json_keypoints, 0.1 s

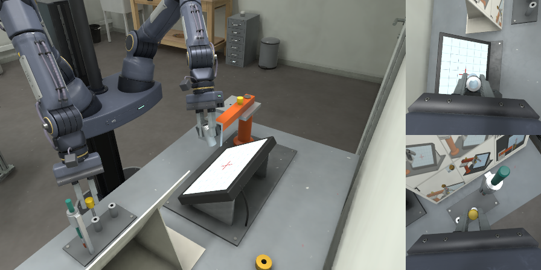R 475 -376 120, 32 -14 -94, -39 -92 0, 21. L 601 -28 207, 36 -31 -88, -93 -8 -36, 28. Base. Camera 1041 -589 690, -52 64 -57, 78 63 -1
{"right": {"points": [435.6, -359.3, 232.3, 482.4, -357.6, 120.0, 466.6, -394.9, 120.1]}, "left": {"points": [557.7, 9.4, 312.5, 578.8, -30.1, 198.6, 623.4, -26.3, 215.7]}, "base": [0.0, 0.0, 0.000]}

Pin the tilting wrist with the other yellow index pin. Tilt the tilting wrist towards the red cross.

{"right": {"points": [435.1, -344.7, 241.3, 478.0, -352.3, 129.0, 470.0, -371.1, 129.1]}, "left": {"points": [539.7, 7.3, 304.2, 591.0, -28.7, 201.4, 608.2, -27.1, 211.4]}}
